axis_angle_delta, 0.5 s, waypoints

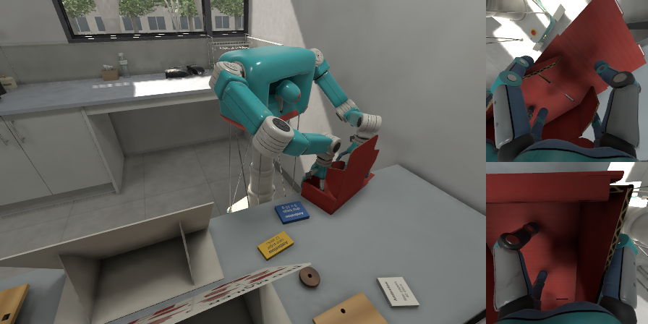R 379 -73 14, -1 1 -100, -66 75 1, 104, tips 0 -59 123, 59 0 124, 0 58 123, -59 0 123. L 434 99 54, 0 -9 -100, 5 99 -9, 103, tips 0 59 123, 67 0 122, 0 -57 124, -66 0 122. Base. Camera 687 -786 630, -61 56 -57, 68 74 0

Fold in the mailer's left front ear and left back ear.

right position: -0.1 -0.2 -1.1; rotation: -0.11 0.99 0.09 2.4; gripper: 8.9; thumb: 0.0 0.5 0.1; index: 0.0 0.0 -0.1; middle: 0.0 0.1 0.0; ring: -0.1 0.0 0.1
left position: 0.1 0.0 -0.1; rotation: 0.11 0.99 -0.02 0.1; gripper: 10.1; thumb: 0.0 0.0 0.0; index: -0.7 0.0 0.2; middle: 0.0 0.0 0.0; ring: 0.8 0.0 0.1
base: 0.0 0.0 0.0
